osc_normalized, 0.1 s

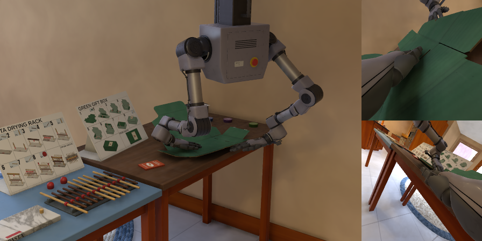R 58 -157 761, 6 42 -91, 39 83 41, 28, tips 56 104 74, 30 144 97, 5 151 106, -20 144 98, -44 122 86. L 237 119 767, 2 -26 -97, -8 96 -26, 32, tips 56 -104 74, 31 -145 95, 5 -156 99, -20 -145 97, -45 -123 84. Base. Camera -1866 1445 1707, 82 -50 -28, -53 -85 0

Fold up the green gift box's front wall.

[0.000, 0.000, 0.000, 0.000, 0.000, 0.000, 0.41, 0.000, 0.000, 0.000, 0.000, 0.000, 0.000, 0.000, 0.000, 0.000, 0.000, 0.000, 0.000, 0.000, 0.000, 0.000, 0.001, -0.001, -0.041, 0.000, 0.000, 0.000, 0.60, 0.000, 0.000, 0.000, 0.000, 0.000, 0.000, 0.000, 0.000, 0.000, 0.000, 0.000, 0.000, 0.000, 0.000, 0.000, 0.000, 0.000, 0.000]
